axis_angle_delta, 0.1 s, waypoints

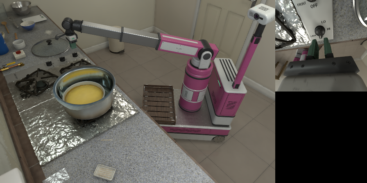R 979 110 95, -1 0 -100, 64 -77 0, 18. Camera 382 1491 912, 5 -74 -68, -100 -7 0

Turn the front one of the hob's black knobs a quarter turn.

position: 0.2 -0.3 -0.1; rotation: -0.66 -0.11 0.74 0.2
